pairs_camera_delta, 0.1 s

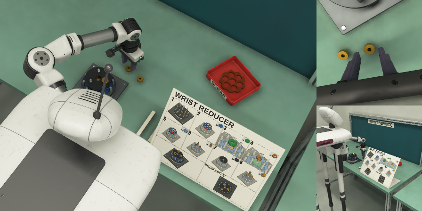R -115 -163 2068, -7 48 87, -69 -66 30, 38. Base. Camera 1791, 7 -47 -88

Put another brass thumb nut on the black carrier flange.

position x=-1 y=+8 z=+15 rotation rx=+0.0 ry=+0.1 rz=+0.1 | base forward=+0 left=+0 turn_left=+0.0
